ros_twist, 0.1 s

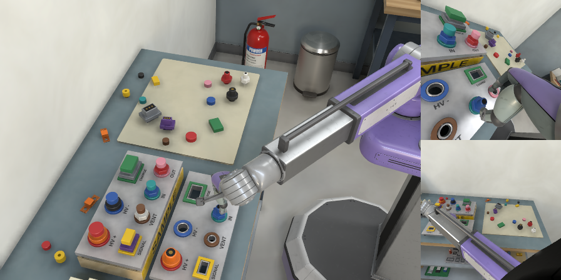R 469 526 92, 1 0 -100, 55 -84 0, 23, tips 14 18 122, 15 76 123, 7 36 85, -8 31 78, -18 32 70. Base. Camera 230 1204 1086, 25 -64 -72, -93 -38 1

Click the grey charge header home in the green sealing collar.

twist: {linear: {x: 0.134, y: -0.106, z: 0.059}, angular: {x: 0.00, y: 0.00, z: 0.15}}
gripper: {position: 0.019}
thumb: {thumb_x: 0.000, thumb_y: -0.040, thumb_z: 0.010}
index: {index_x: -0.010, index_y: 0.063, index_z: 0.010}
middle: {middle_x: 0.000, middle_y: 0.003, middle_z: 0.010}
ring: {ring_x: 0.000, ring_y: 0.010, ring_z: 0.012}
little: {little_x: 0.006, little_y: -0.006, little_z: 0.013}
cmd_vel: {linear: {x: 0.000, y: 0.000}, angular: {z: 0.00}}
